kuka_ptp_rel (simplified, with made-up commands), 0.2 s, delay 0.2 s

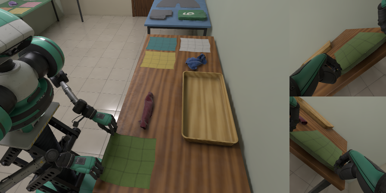R joints -16 45 -37 135 -27 -56 62, 339 -122 827, 31 4 -95, 94 11 31, 0, tips 16 45 122, 22 56 126, 4 55 124, -12 50 122, -28 53 109. L joints -20 31 -33 134 -29 -55 50, 341 102 826, 31 -3 -95, -95 9 -31, 0, tips 16 -46 121, 23 -55 126, 5 -53 124, -12 -49 122, -28 -52 110. Torso joints 300. Base. Camera 654 -532 1680, -14 74 -66, 99 15 -3

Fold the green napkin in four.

R: PTP_REL {A1 3.66, A2 -0.43, A3 0.69, A4 0.52, A5 5.32, A6 -2.72, A7 -3.23}
L: PTP_REL {A1 3.37, A2 -0.58, A3 0.71, A4 0.55, A5 4.62, A6 -3.02, A7 -2.71}
